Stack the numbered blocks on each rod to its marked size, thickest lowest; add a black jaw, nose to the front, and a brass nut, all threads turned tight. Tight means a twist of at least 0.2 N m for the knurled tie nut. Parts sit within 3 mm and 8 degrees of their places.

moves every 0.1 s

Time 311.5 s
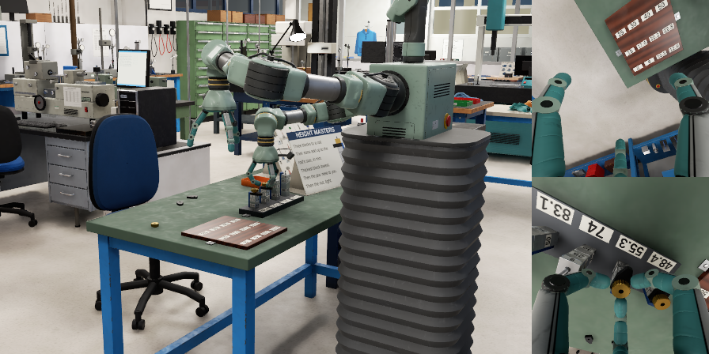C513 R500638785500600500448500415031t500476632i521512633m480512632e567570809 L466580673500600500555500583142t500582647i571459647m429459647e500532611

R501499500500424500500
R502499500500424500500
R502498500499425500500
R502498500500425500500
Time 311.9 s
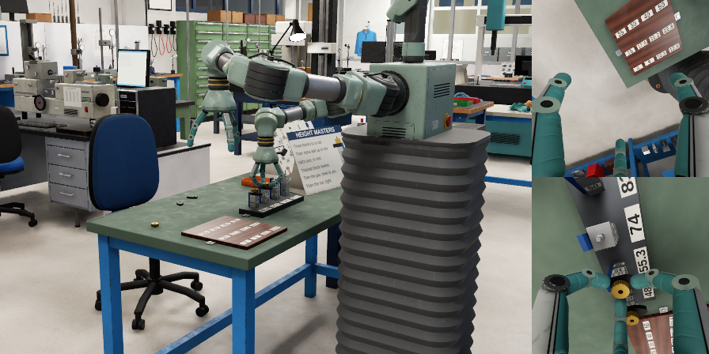C513 R500638785500600500529500404031t500476632i521512633m480512632e566565809 L466580673500600500555500583142t500582647i571459647m429459647e500532611

R502498500500425500500
R501498500500424500500
R501498500500424500500
R501498500500424500500e496493497
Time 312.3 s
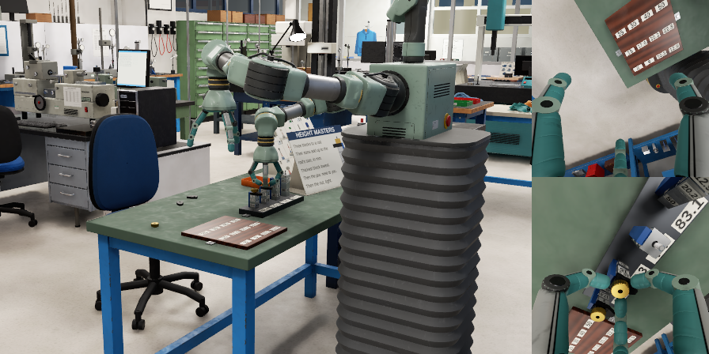C513 R500638785500600500590500457031t500476632i521512633m480512632e565560809 L466580673500600500555500583142t500582647i571459647m429459647e500532611

R502499501500424500500
R502499500500424500500
R502498501500424500500
R502498500500425500500
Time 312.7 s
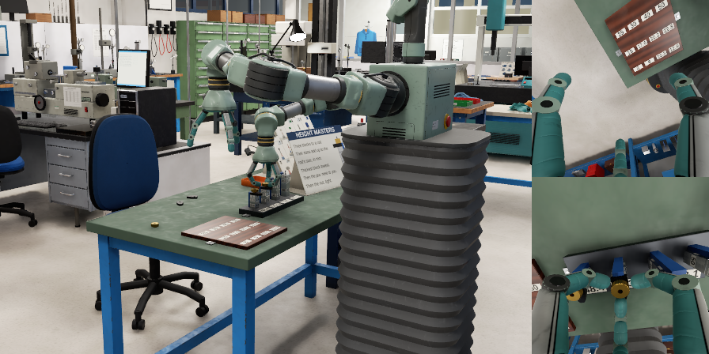C513 R500638785500600500592500538031t500476632i521512633m480512632e564558809 L466580673500600500555500583142t500582647i571459647m429459647e500532611

R502499500500425500500
R502498500499425500500
R502499500500424500500
R501499500500424500500
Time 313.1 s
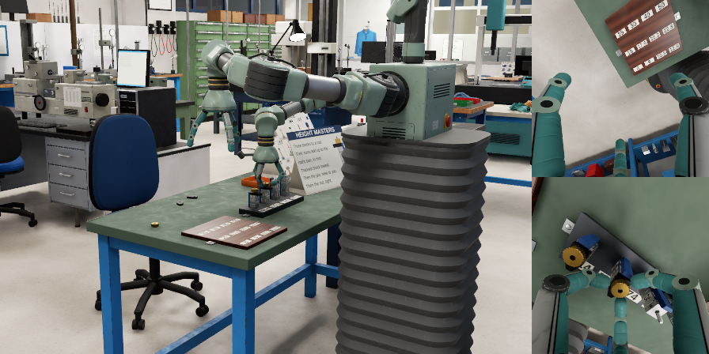C513 R500638785500600500534500594031t500476632i521512633m480512632e563554809 L466580673500600500555500583142t500582647i571459647m429459647e499532611

R501499500500424500500
R501498500500424500500
R502498501500424500500
R502498502500424500500
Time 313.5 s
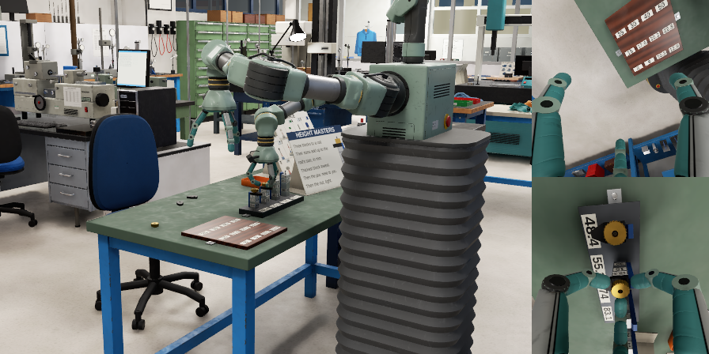C513 R500638785500600500462500593031t500476632i521512633m480512632e562552808 L466580673500600500555500583142t500582647i571459647m429459647e499532611

R502498503500429500500t500505500i496498500m503498500
R502499504500449500500t500506500m504497500
R502499504i495497500
R502499503500490500500t500499500i495497500m504497500
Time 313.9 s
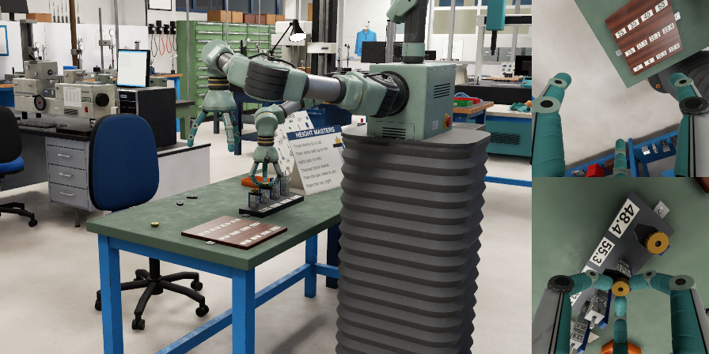C513 R500638786500600500410500544024t500480633i518511633m483510632e562550808 L466580673500600500555500583142t500582647i571459647m429459647e499532611

R502499503500503500500i500500499m504498500
R503499502500524500500i500500499m504498500
R504499502500547500500t500508495i489493492m509495493
R505499500500563500500t500516490i479488484m517490485
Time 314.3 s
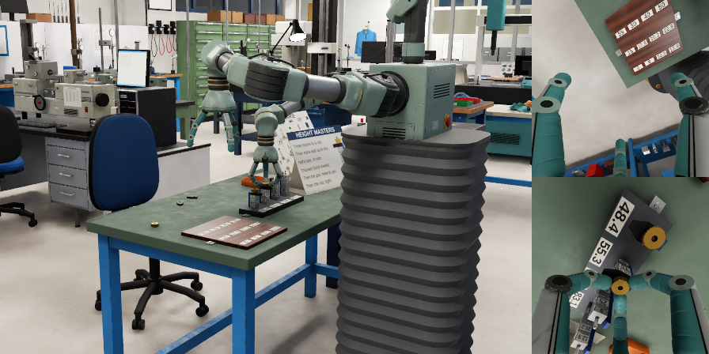C513 R500638787500600500415500553022t500479633i518511633m487508632e562550808 L466580673500600500555500583142t500582647i571459647m429459647e499532611

R505499499500571500500t500521486i473485475m521488478e503511502
R505498498500574500500i474485476m520488481
R504498498500575500500i475484477
R503498497500575501500t500518488i476484479m519489483
